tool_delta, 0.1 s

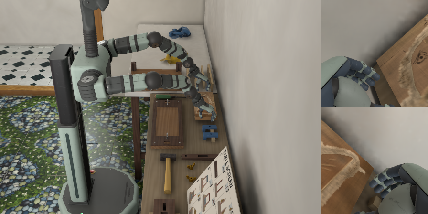R 257 1164 1688, 0 99 10, 100 1 -10, 44, tips 13 11 104, 18 68 105, 3 68 105, -10 68 102. L 264 1165 1997, 0 99 -11, -100 -1 -6, 44, tips 13 -11 105, 18 -67 106, 4 -67 105, -10 -69 102. Base. Camera 1217, 0 54 84, 100 0 0

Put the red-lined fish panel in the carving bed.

R506499508500500500501t500500500i500500499m500500500r500500500 L506500509500500500501t500500500i500500500m500501500r500500500 B500500500
